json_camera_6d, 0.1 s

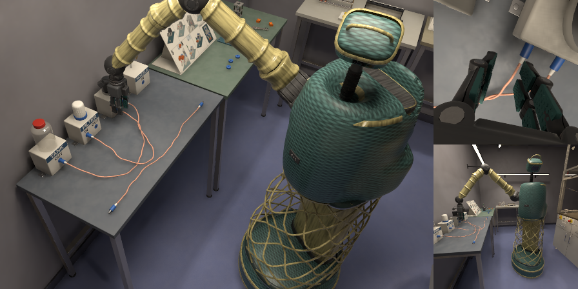R -441 -171 1771, -9 67 74, 36 -67 65, 37. Camera 1298, 5 -68 -73
{"arm": {"position": [-0.441, -0.171, 1.771], "rotation": [-0.929, -0.325, 0.179, 0.359, -0.667, 0.653], "gripper": 0.037}}

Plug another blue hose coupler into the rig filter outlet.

{"arm": {"position": [-0.434, -0.140, 1.732], "rotation": [-0.972, -0.222, 0.082, 0.218, -0.704, 0.676], "gripper": 0.037}}
